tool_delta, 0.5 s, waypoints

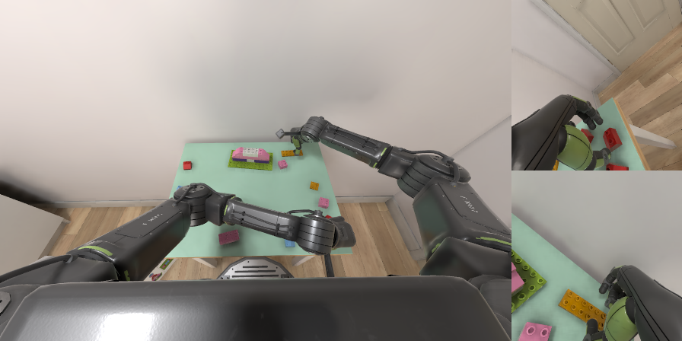R 165 561 511, 2 100 -1, -6 1 100, 27, tips 16 18 108, 16 76 108, 6 44 73, -10 41 65, -21 39 59. L 219 545 120, -2 99 16, -99 0 -12, 37, tips 15 -21 125, 24 -73 125, 6 -73 125, -10 -40 66, -21 -39 59. Base. Head -1 55. Camera 1347, 0 82 57, 100 0 0

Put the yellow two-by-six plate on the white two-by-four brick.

R501499536500501500502t500499499i500501499m500500501r500500500l500500500 L500500500500500500501t500500500i500500500m500500499r500500499l500500500 B500500500 E499499
